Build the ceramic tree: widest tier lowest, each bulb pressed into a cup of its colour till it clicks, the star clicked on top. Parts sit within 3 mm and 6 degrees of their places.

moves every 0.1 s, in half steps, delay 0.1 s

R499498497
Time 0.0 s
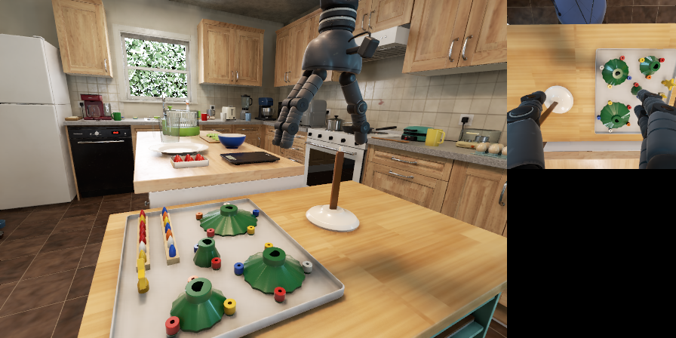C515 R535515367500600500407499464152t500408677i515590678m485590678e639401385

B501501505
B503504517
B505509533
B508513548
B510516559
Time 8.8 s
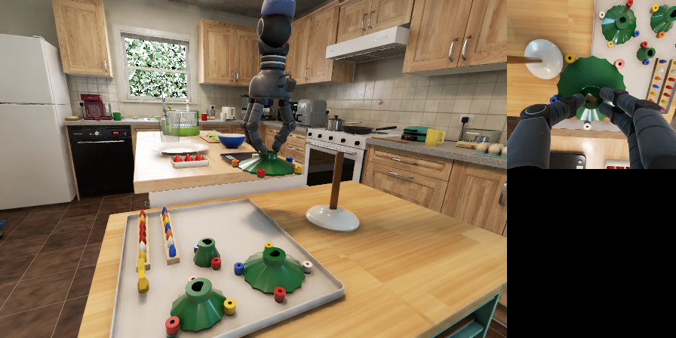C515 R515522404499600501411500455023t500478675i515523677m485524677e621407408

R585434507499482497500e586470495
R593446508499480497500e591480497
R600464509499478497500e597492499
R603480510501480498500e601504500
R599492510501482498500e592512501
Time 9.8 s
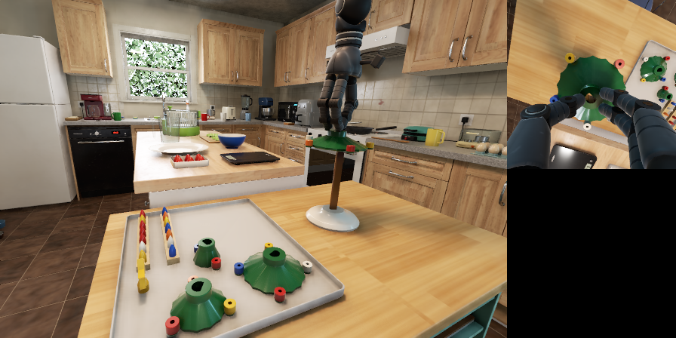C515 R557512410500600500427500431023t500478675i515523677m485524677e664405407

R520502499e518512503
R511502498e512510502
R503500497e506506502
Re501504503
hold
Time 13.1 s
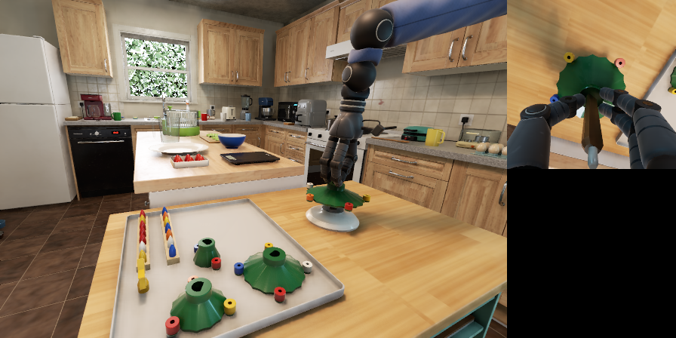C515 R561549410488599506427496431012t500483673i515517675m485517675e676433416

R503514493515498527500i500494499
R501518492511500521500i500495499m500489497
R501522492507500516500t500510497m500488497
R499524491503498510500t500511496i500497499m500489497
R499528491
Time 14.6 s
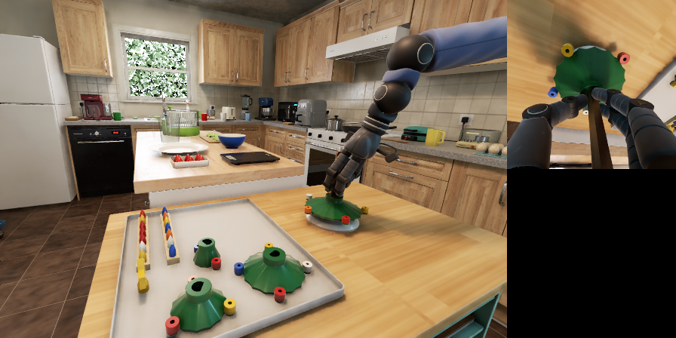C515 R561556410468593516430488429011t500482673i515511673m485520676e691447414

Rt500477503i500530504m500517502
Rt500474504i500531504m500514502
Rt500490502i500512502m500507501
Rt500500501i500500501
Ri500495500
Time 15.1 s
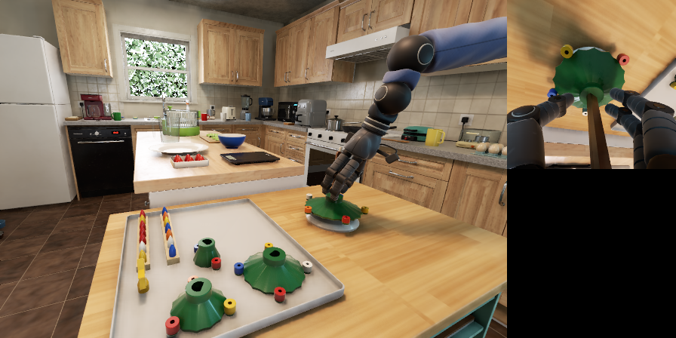C515 R561557410468593516430488429058t500458677i515541678m485536678e690447414

Rt500503500
hold
hold
R499486497
R499472497
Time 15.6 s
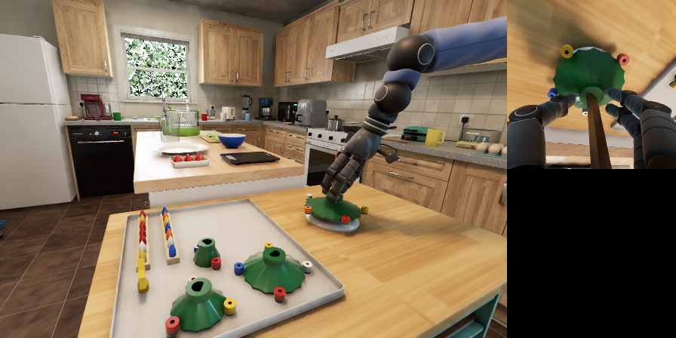C515 R561556410468593516430488429053t500461677i515537678m485536678e691447414

R499448497e512480492
R499428497
R499406497
R500396496e514466486
R499390497e510458485
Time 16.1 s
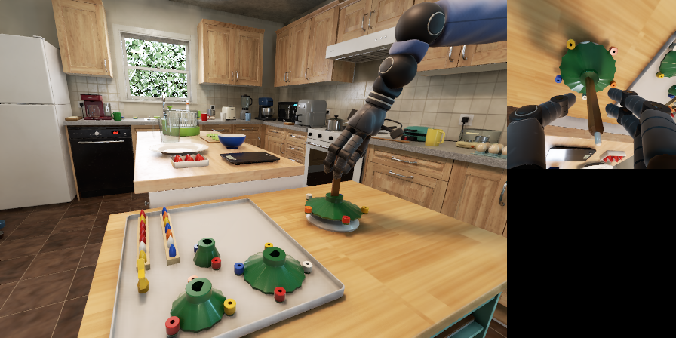C515 R561536410468593516430488429053t500461677i515537678m485536678e694439411

R490394498501502498500t500504500i500496500m500496500
R458432497500510496500t500512500i500488500m500488500
R423474494496518494500t500512500m500488500
R398510493495522492500t500512500i500488500m500488500e365452527
R394526491495524492500t500503499i500498499m500498499e356462523
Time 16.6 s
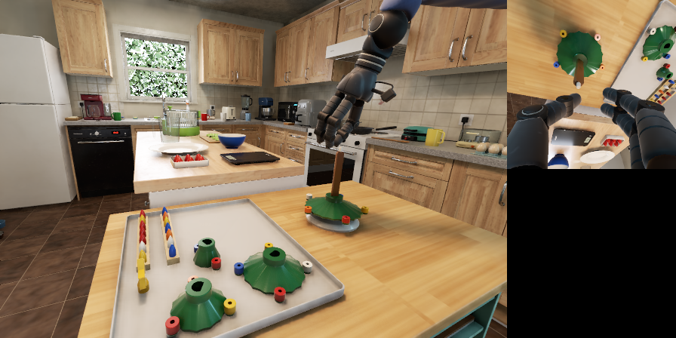C515 R547523409473595517422489438029t500474677i515526678m485525678e674425414

R397528490494524493500t500509497i500493498m500493498e361474517
R399528491493524495500t500501500i500499500m500499500
R397530490495524496500t500508498i500494499m500494499
R396530492495524496500t500513495i500490497m500490497
R394530491493524495500t500499501i500501501m500501501e370508497
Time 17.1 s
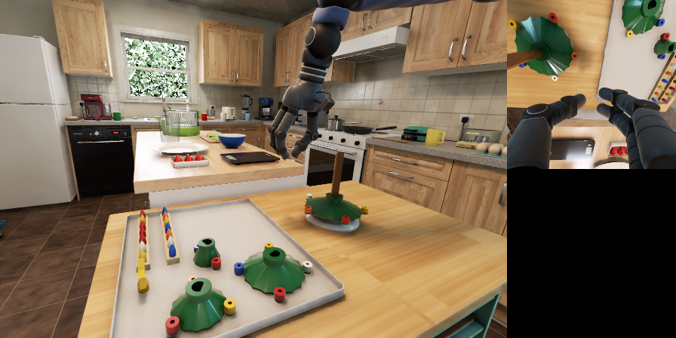C515 R519532407483597516410492458011t500484674i515518676m485517676e635421416

R394530491493524495500t500504499i500497499m500496499e373512491
R396530492494524498500t500492504i500503503m500504503e378520487
R396530492494524498500t500502500i500498500m500498500e384528485
R398530493493524497500t500495502i500502501m500503501e387534482
R398530493493524497500e389534476
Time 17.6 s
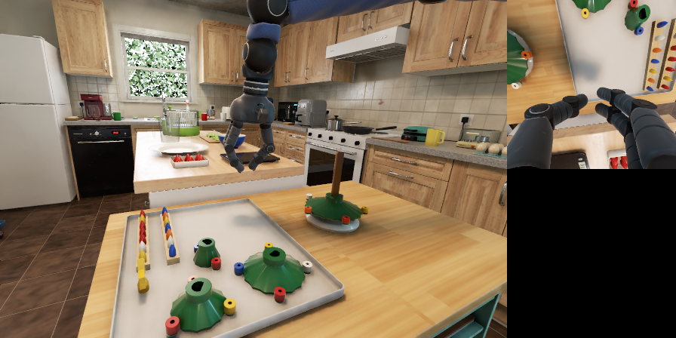C515 R491541406491599511402494480012t500483675i515518677m485517677e601425411

R395530494492524499500i500502501e391540473
R396530492494524500500e395540468
R398530493494522500500
R398528493494522500500
R402528494494522500500
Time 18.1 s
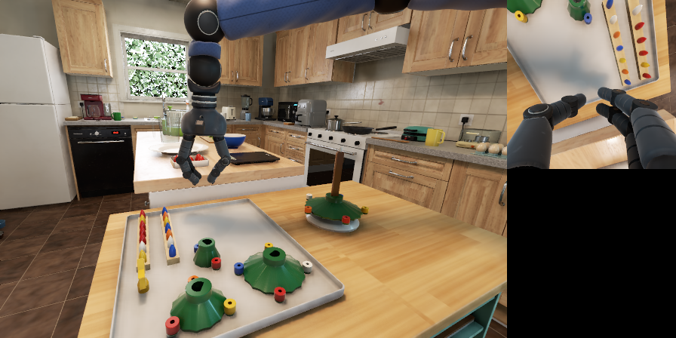C515 R463550404496600504400496503018t500479676i515520678m485519678e572436401

R406528494494522500500
R425524494496518500500
R444520495497512503500
R460518497497508503500
R473518498497508501500
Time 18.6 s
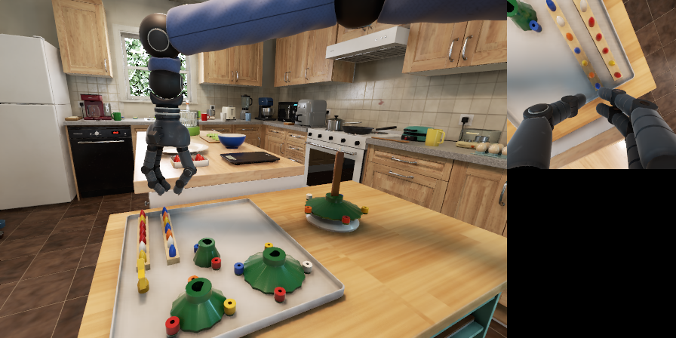C515 R444557403497600499402497517018t500479676i515520678m485519678e553446391

R484522496e475518482
R495524496e488520493
R501516498e494516498
R503510499e493516497
R499502497
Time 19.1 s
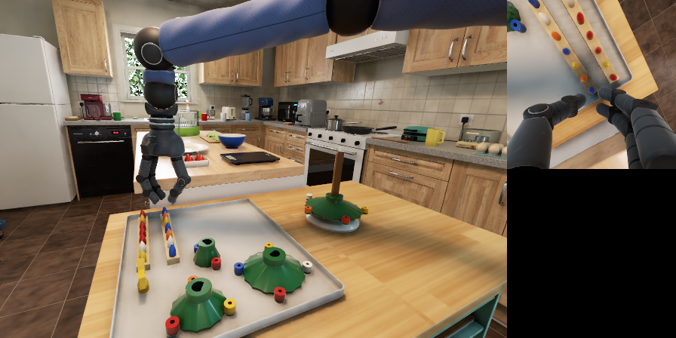C515 R442563403497600499402497519018t500479676i515520678m485519678e550449389

hold
hold
hold
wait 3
R503504499
R502514501
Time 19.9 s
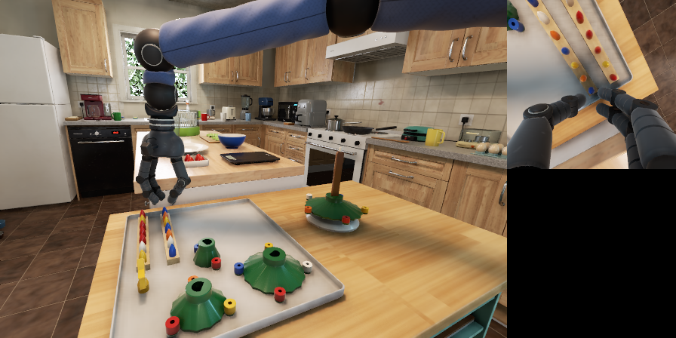C515 R442563403497600499402497519018t500479676i515520678m485519678e550450390

R502524501
R502526501t500503500i500496500m500497500
R503524499t500504500i500495500m500496500
R501516496t500504500i500495500
R501506496t500504500i500495500m500496500
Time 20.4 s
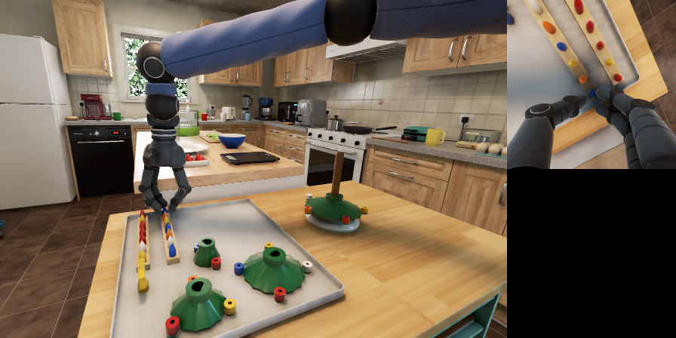C515 R442570404497600499402497519011t500483676i515516678m485516678e550454390

R501500498t500504500i500495500m500496500
R501498498t500504500i500495500m500496500
Rt500504500i500500499m500496500
Rt500499500i500500499m500496500
Rm500496500
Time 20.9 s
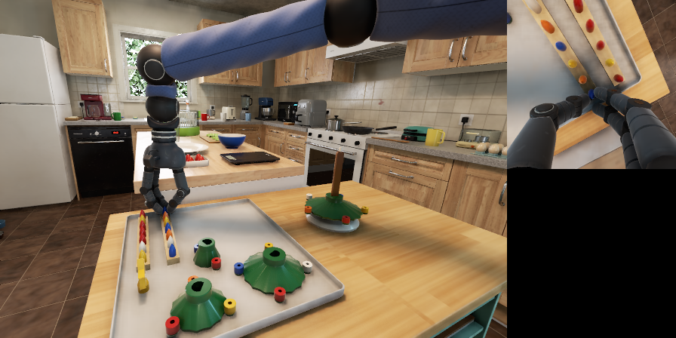C515 R442570404497600499402497519003t500487677i515514678m485511678e550455390

Rt500501500m500501500
Rt500506498i500497499m500499499
Rt500509497i500494498m500497498
Rt500508497i500492498m500495498
Ri500492497
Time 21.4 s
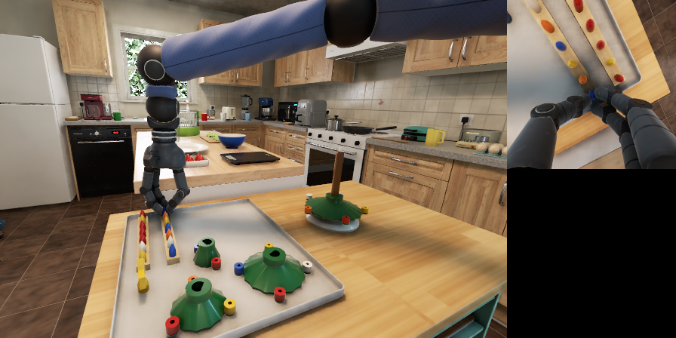C515 R442570404497600499402497519000t500489676i515514678m485507676e550455390

R500488496i500491496
R499478497t500506497i500490496m500498499
R499468497t500507497
R501456496
R511438500e508468501
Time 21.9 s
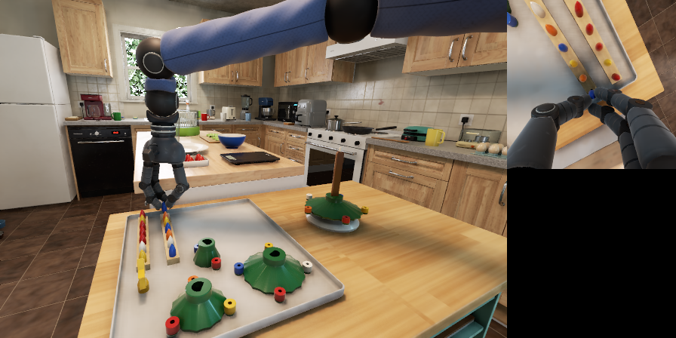C515 R442564404497600499402497519000t500489676i515514678m485505675e551451390

R525426503e520440504
R559442514e547436523
R588468521501500498500e573458543
R607488529e588480556
R609496527499500497500
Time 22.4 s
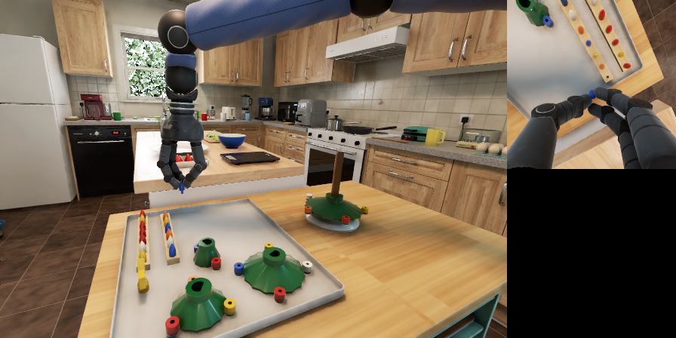C515 R460553409497600500402497520000t500489676i515514678m485505675e568437400

R608496527
R606494526
R606494526e588492538
R608494525499500497500e586490533
R606492526e587492530
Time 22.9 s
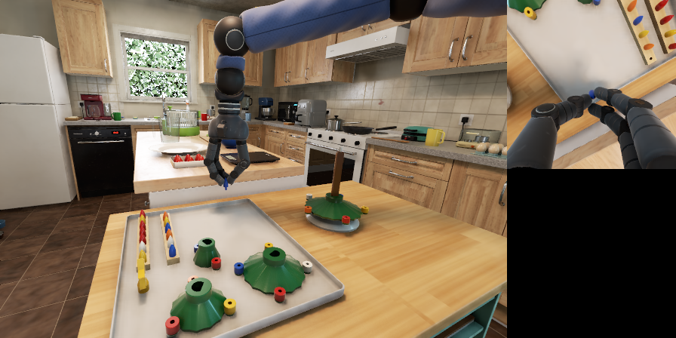C515 R488552417497600500402498519000t500489676i515514678m485505675e595433412

R608494527499500497500
R606494526
R606494526501500496500
R606494526e589496515
R606494524e590496511
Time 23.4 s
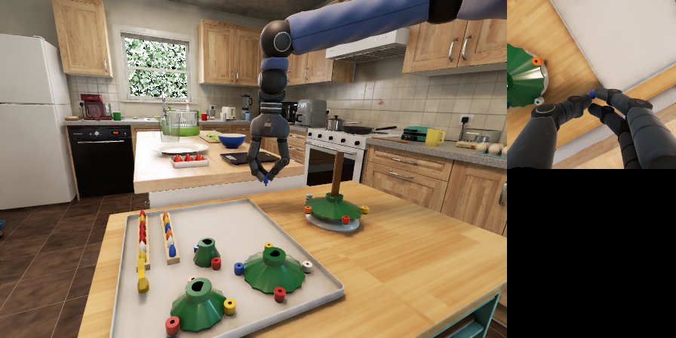C515 R517551425499600500402499519000t500489676i515514678m485505675e622432418

R607494522499500497500e595502509
R609494519e594506506
R609494517499500497500e595506503
R607492512e597508499
R608494503e598512495
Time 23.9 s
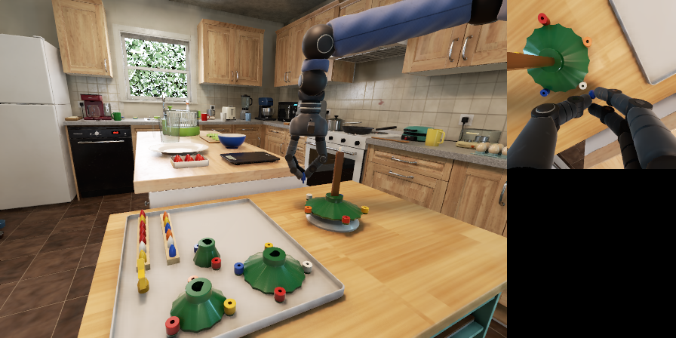C515 R547550430499600500402499519000t500489676i515514678m485505675e650432419

R604494497501500496500
R588498494
R569498493
R552504494499500497500
R536508495
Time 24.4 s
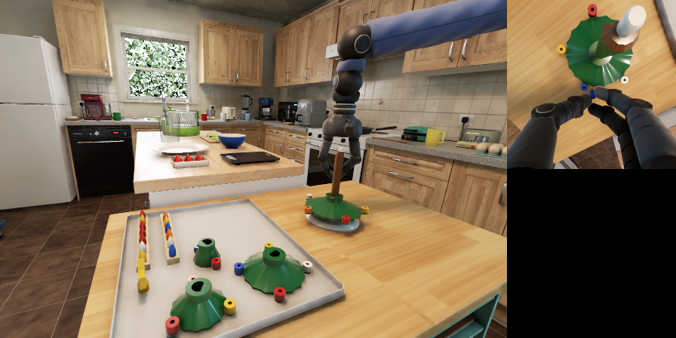C515 R569551430500600500402500519000t500489676i515514678m485505675e672436417

R519516496
R506520496e499508502
R501518498t500506498i500489496
R499510497
R501504496
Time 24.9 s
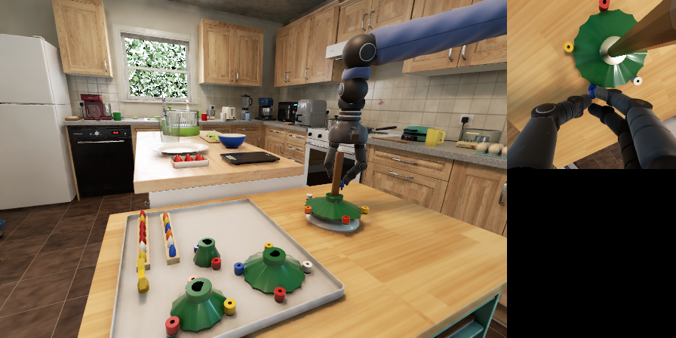C515 R572556430501600500402501519000t500489676i515513678m485505675e673437417

hold
hold
R499496497
hold
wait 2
R499500497500500504500
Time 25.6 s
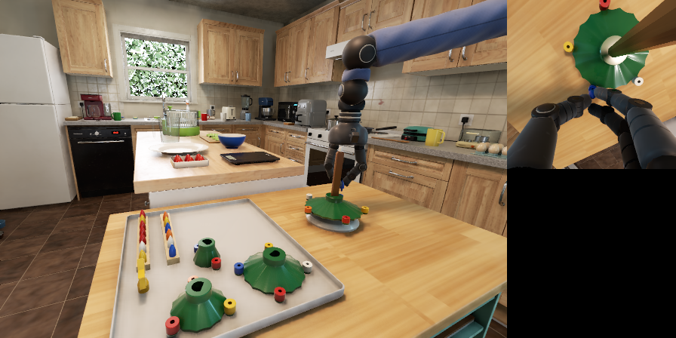C515 R572556430501600500402501519000t500489676i515513678m485505675e673438417

R501506498500500506500
R501508496499500508500
R501508498499500508500
R500506500500500506500
R500504500
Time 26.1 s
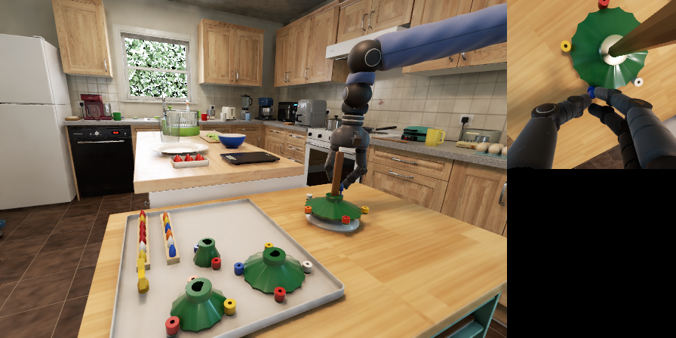C515 R572559430495600499402495519000t500489676i515513678m485505675e678441417

R499504497
hold
hold
hold
hold
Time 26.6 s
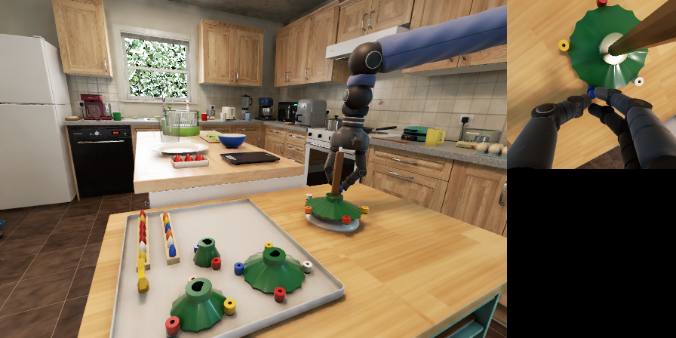C515 R571559430495600499402495519000t500489676i515513678m485505675e678442417

hold
hold
R501502496t500512495i500485494m500494498
R503506497t500518491i500480491m500490496
R503510497t500518491m500490496
R501512496i500479490
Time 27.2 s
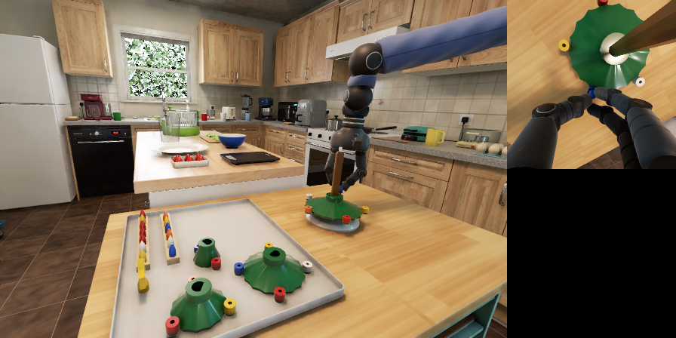C515 R572560430494600499402495519000t500490676i515513678m485502675e679442417

R501518496
R503522497
R504526495
R501522496t500519490i500481493
R501520496
